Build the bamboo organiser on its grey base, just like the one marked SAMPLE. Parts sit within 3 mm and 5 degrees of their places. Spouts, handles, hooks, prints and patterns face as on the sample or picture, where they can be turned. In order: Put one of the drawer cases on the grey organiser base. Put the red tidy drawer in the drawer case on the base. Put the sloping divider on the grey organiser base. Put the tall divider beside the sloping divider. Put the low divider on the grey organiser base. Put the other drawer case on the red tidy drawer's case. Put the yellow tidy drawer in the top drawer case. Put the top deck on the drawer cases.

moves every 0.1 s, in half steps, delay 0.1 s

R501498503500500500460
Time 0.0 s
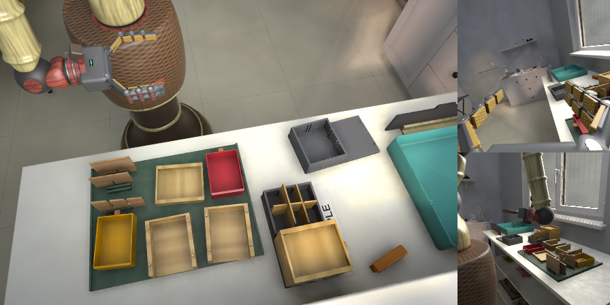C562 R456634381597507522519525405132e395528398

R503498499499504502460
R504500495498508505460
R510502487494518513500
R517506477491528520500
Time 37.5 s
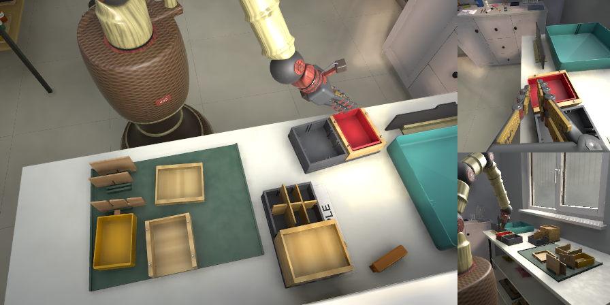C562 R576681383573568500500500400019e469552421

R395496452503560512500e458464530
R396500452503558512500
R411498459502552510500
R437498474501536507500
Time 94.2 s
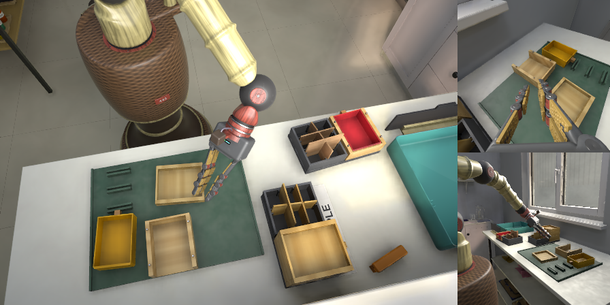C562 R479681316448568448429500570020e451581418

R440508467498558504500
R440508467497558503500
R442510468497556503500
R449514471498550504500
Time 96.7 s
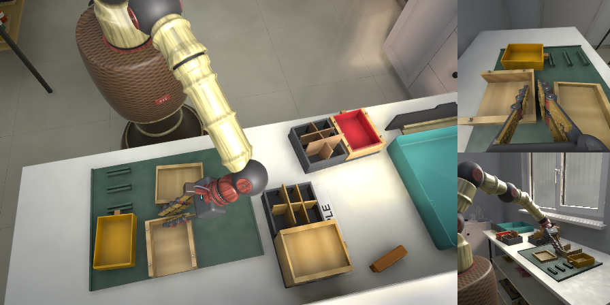C562 R456701306424564486481499598020e457604392

hold
hold
R497496501500500500480
Re507496490
hold
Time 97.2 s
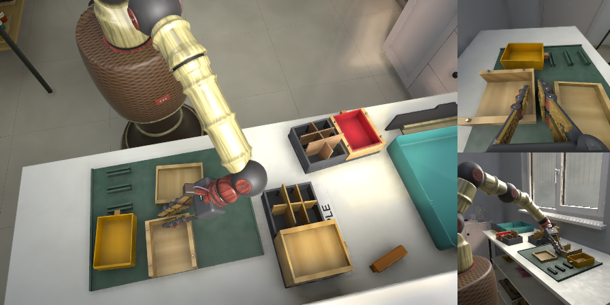C562 R456701306424564486481499598020e457604391

hold
R498498504
hold
hold
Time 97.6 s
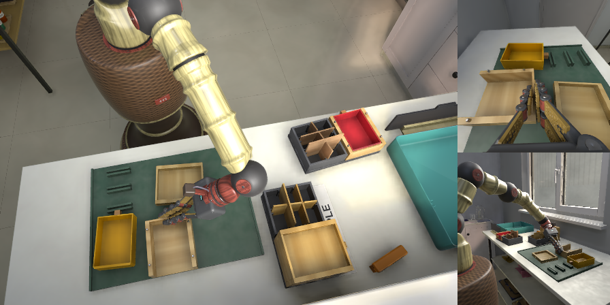C562 R456701306424564486481499598005e457603391

hold
R497492501
R497482501
R497460501
R497434501498500499500
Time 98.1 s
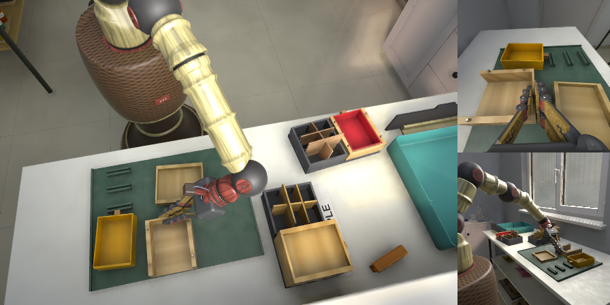C562 R456698306424564486481498598005e457602392

R497412501
R499398502
R509396504498494499500
R525402509500484500500
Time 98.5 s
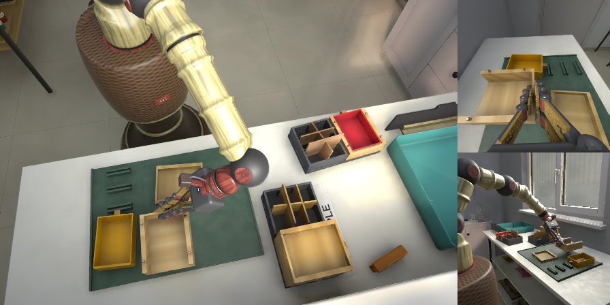C562 R456680306425564485479499598005e454590396

R547416518500470500500
R570436524498454499500
R587458530497444501500
R593472532498440499500
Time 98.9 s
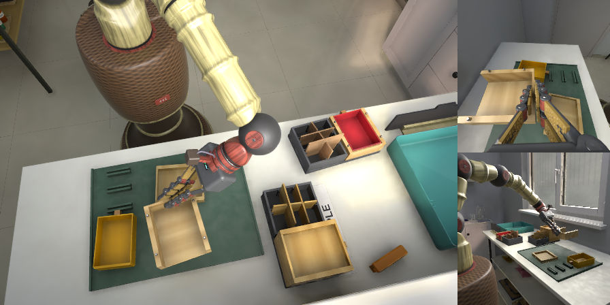C562 R467668309431565467457499590005e454578409

R593482532500440500500
R592486529499440497500
R591490531499440497500
R591490531499438497500e481482553
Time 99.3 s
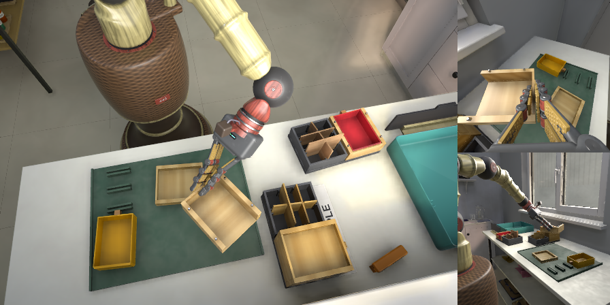C562 R488665316453564439420499560005e452571422

R591490531501438498500e479486548
R593490532501440498500e480488541
R594486530499440497500
R593490532499438497500
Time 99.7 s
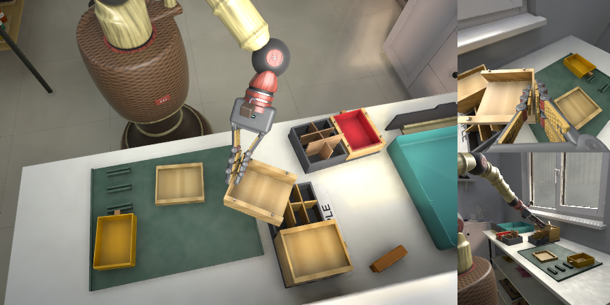C562 R507664323483565426402499522005e447568432

R593490532501438498500
R593490532501438498500
R593488532501440498500
R593488532501438498500
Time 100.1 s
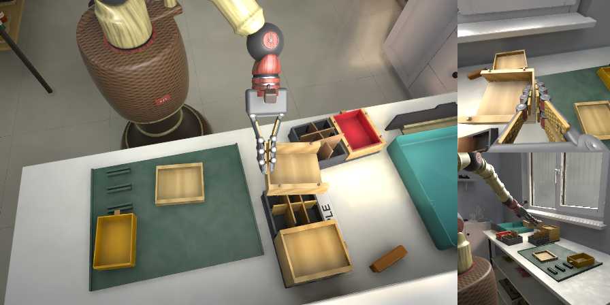C562 R527663330515565426402499479005e444565436

R593486532502438496500
R593488532502438496500
R590488533499440497500
R591486531499440497500
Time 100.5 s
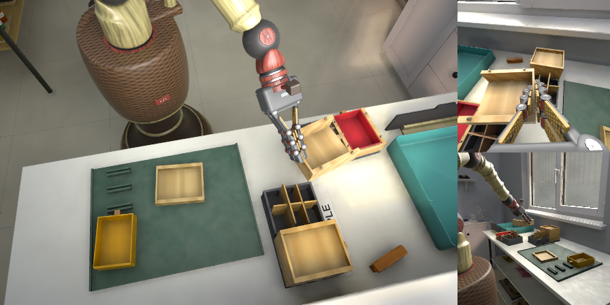C562 R546662337545566439420499440005e445561434

R589486530502440496500
R586486529502442496500
R581490529501444498500
R585490531501444498500
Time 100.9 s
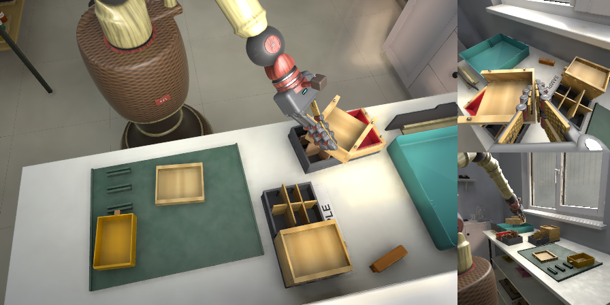C562 R564661343565566462450499413005e454551424

R588488532503440497500e556514437
R590490535503438497500
R588490534501438498500
R588492532501440498500
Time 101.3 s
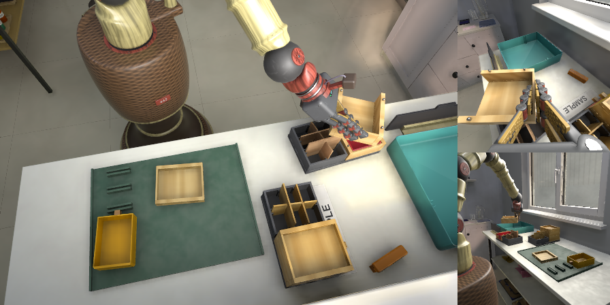C562 R580660350574566489485501401005e464555414

R583504530503442499500
R570532524503452497500
R552556516502464496500
R529570508502480496500
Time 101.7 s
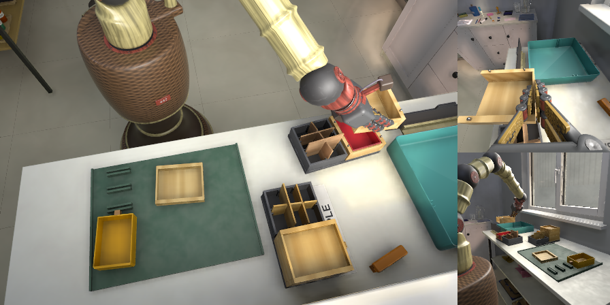C562 R597666357572566520525502403005e476569404

R510568502501492498500
R498566499
R496560498
R496548498
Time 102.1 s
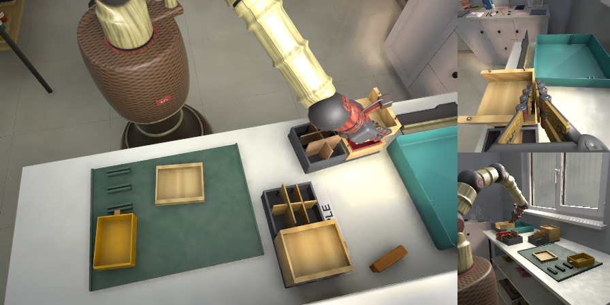C562 R599679357572566523529501404005e480578400

R499528497501500498500
R498508499
hold
hold
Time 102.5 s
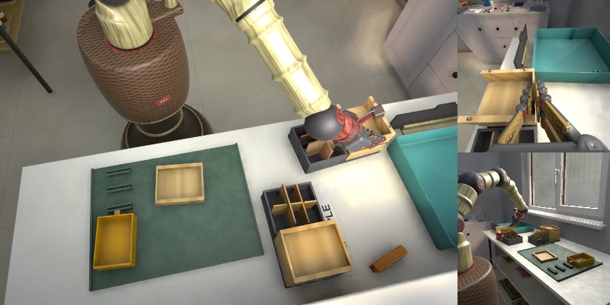C562 R599685357572565523529501404005e481581399

hold
R497498501503498499500
R499500502
R499502502503498499500
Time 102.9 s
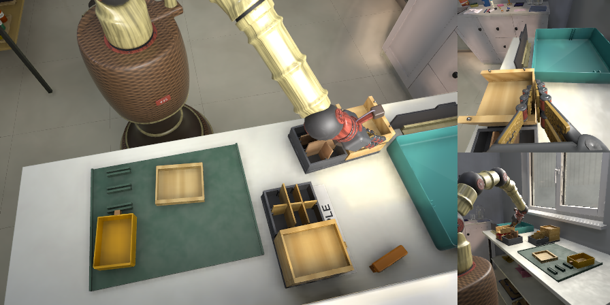C562 R599685357572565523530502404005e482582399

R499502502
R497504501
R496504500
R496504500
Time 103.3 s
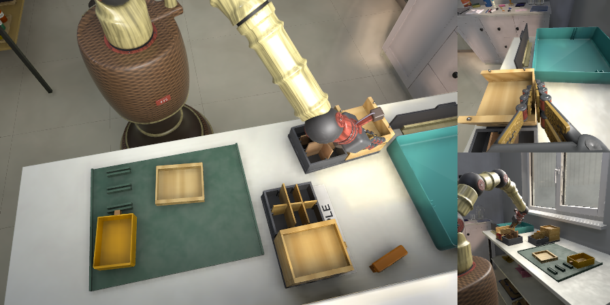C562 R600687357572565524530502405005e482584398

R496502500
R497504501
R497506501
hold
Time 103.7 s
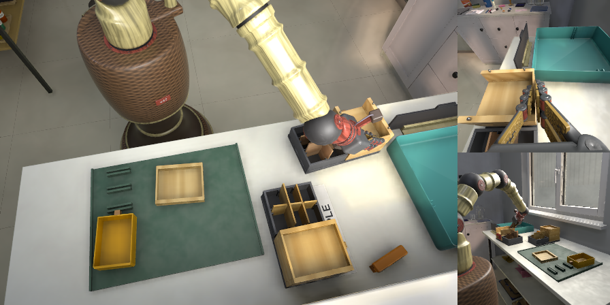C562 R600688357572565524530502405005e482584398

hold
hold
hold
R497494501
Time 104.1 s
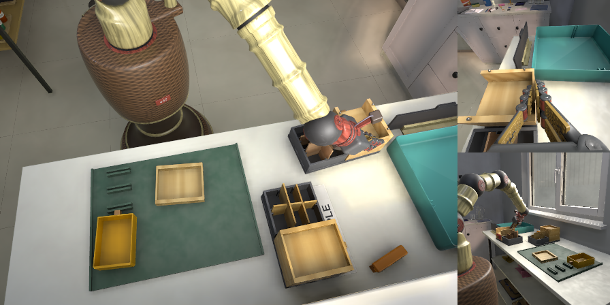C562 R600689357572565524530502405005e483585398

hold
hold
hold
R497496501500500500512
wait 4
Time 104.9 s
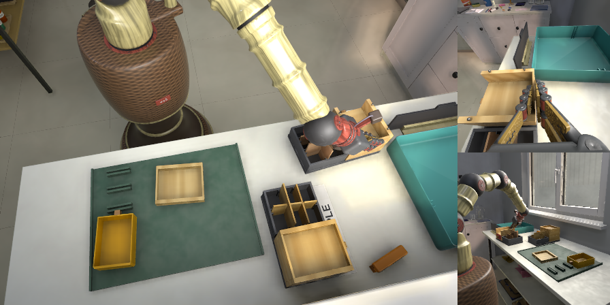C562 R600689357572565524530502405014e483585398

hold
hold
R495488502
R493478501
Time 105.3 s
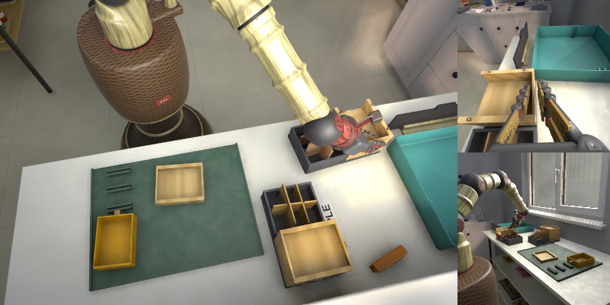C562 R600688357572565524530502405018e482584398

R491456500
R486436498
R468428493
R447434487
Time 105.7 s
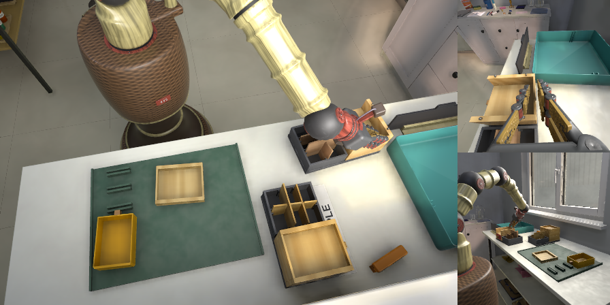C562 R596677356572565524530502405018e479577400

R424452480500502500500
R407470477
R396488474502504501500
R392498472
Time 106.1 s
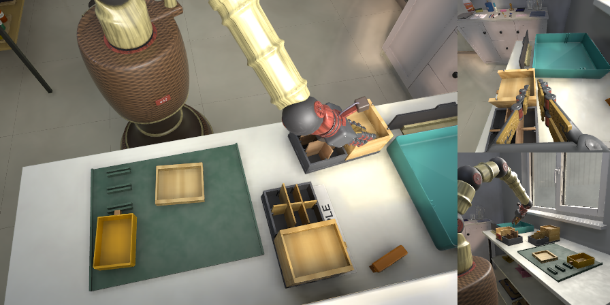C562 R577672351573565522527502404018e468568400

R388502472500502500500
R386506472500502500500
R386506472499504502500
R386508472
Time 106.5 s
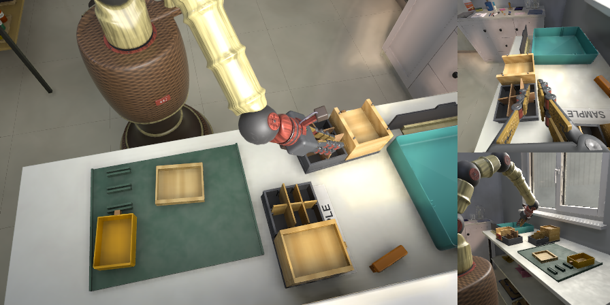C562 R555673345574565520525502403018e457562398

R386508472499502502500
R386508472500502500500
R386508472500504500500
R386508472
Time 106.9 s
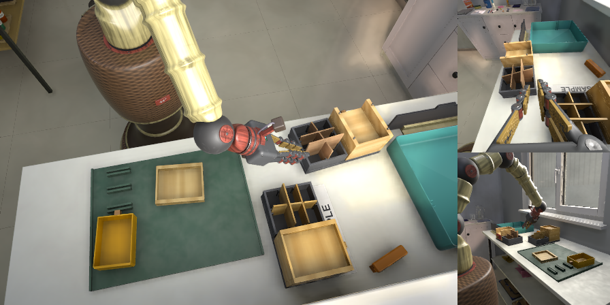C562 R532675339574564518523502403018e446559396

R387506470500502500500
R387508470500502500500
R386510472499504502500
R386506472499504502500
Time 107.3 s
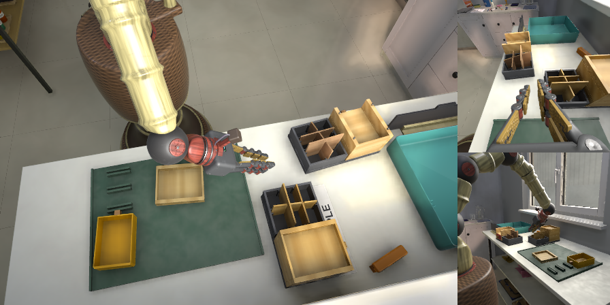C562 R513677334575564517521501402018e435558393

R386506472
R387508470500502500500
R387510470500504500500
R388508472499504502500
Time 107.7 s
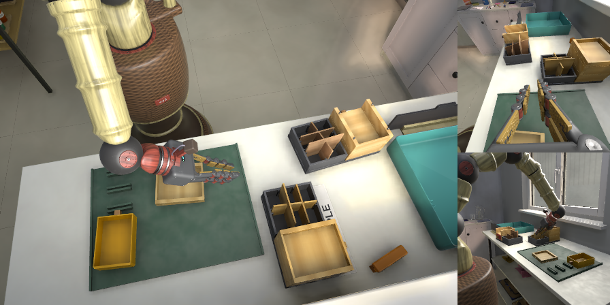C562 R487679327575564514518501402018e423559390

R388508472499504502500
R388506472
R388508471500502500500
R388506471500504500500
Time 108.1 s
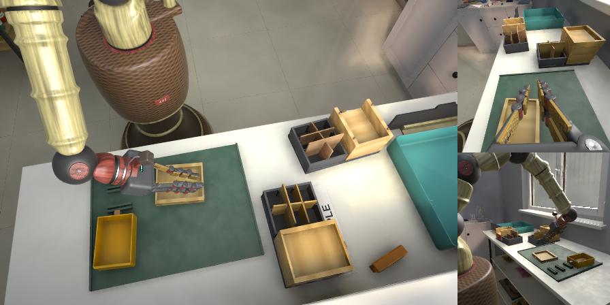C562 R467680322576564513516501401018e412560387

R389508473499504502500
R389506473497504501500
R389506473
R389508473499504502500
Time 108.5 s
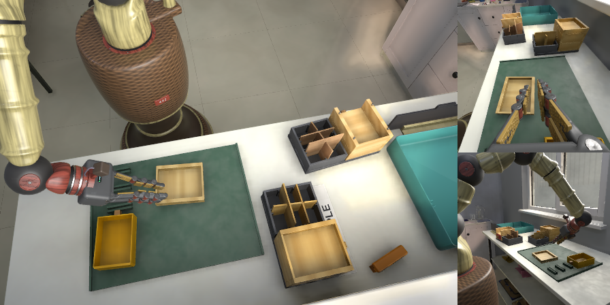C562 R442682315576564510513500401018e400564384

R390508471
R394508473500504500500
R404510475
R421512481499502502500
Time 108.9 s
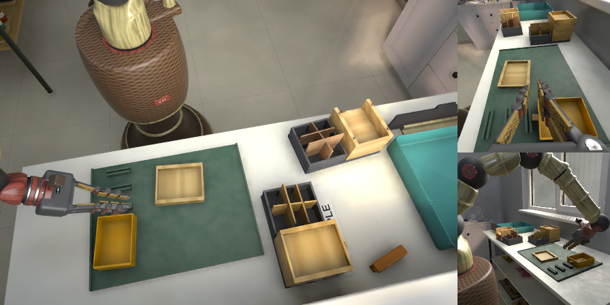C562 R423685310577564509511501401018e389570380

R448514488499502502500
R472512494
R489508500
hold
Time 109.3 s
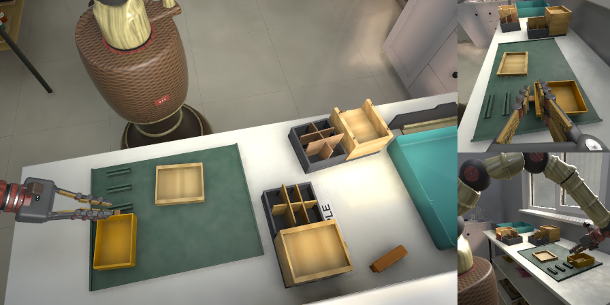C562 R416688308576564508510501401018e385573378

R499498502
hold
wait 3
R504496506
hold
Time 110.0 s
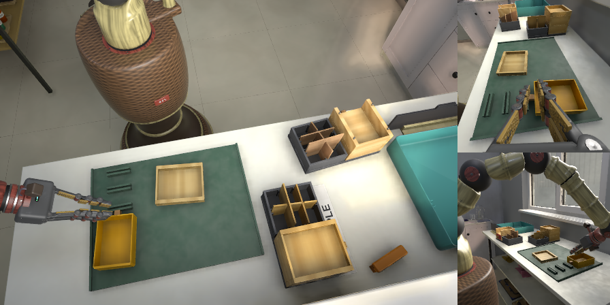C562 R415688308576564508510500401018e385573378

hold
hold
R506500501
R513508501
R522520501500498500500
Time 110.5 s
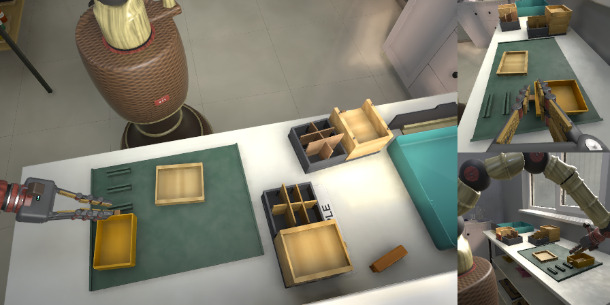C562 R416688308576564508510500401018e385573378

R525528502
R523532502
R518534504
R512534503
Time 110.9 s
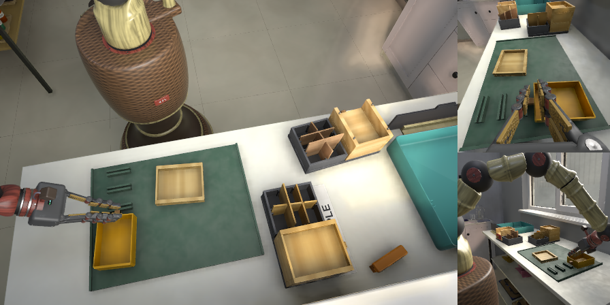C562 R421696307576564509511501401018e387577375

R509532504
R507526505
R505518504
R504506502
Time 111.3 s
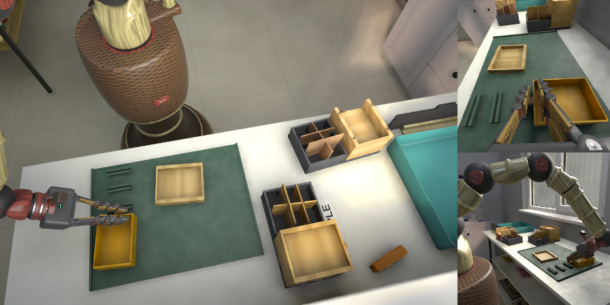C562 R422702308576564509511501401018e387581373

hold
R501496503
hold
hold
R499496502500500500482
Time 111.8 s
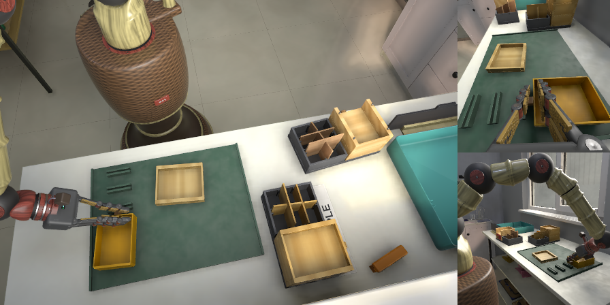C562 R423702308576564509511501401018e387581373

hold
hold
R501496503
hold
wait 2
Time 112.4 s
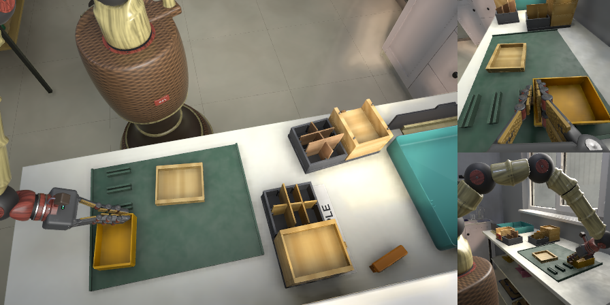C562 R423702308576564509511501401003e387581373

hold
R501492503
R501482503
R501464503
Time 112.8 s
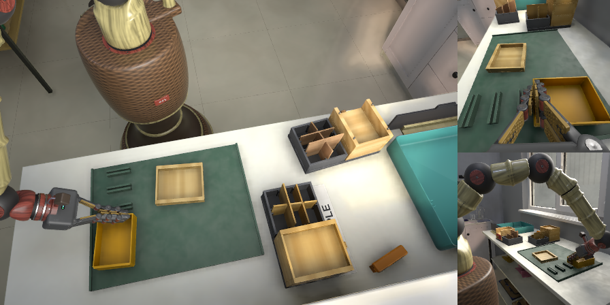C562 R423702308576564509511501401002e387581373

R501442503
R503428503
R509422508
R528428517500498500500
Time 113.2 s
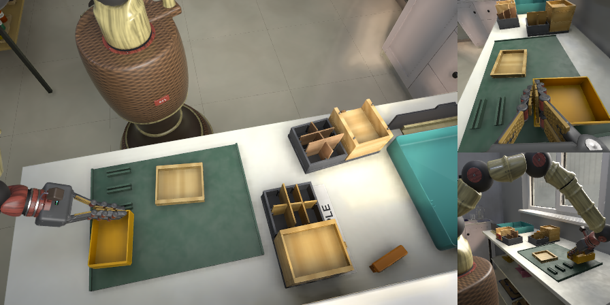C562 R423689308576564508511500401002e389572378

R551440527
R573456537
R585468544500496500500
R593476547
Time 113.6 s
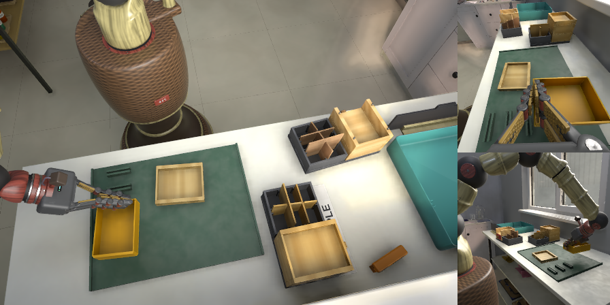C562 R436680314576565509512500401002e396563385

R598480550498496499500
R601484553
R603486554499496497500
R603488554499496497500
